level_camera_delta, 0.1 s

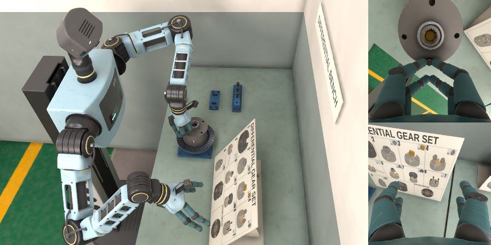R -35 963 505, 71 70 9, 12 0 -99, 112, tips 18 -66 131, 19 65 131, -19 65 132, -19 -66 131. L -100 1087 905, 0 100 0, 61 0 -79, 8, tips 18 11 130, 19 -13 130, -19 -6 128, -19 6 128. Base. Camera 1223, -6 75 66, 100 8 0

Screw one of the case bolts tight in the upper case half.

R500500500500500500499t500500500i500500500m500500500r500500500 L497500512500581500492t500492497i500514495m500506497r500494497 B500500500
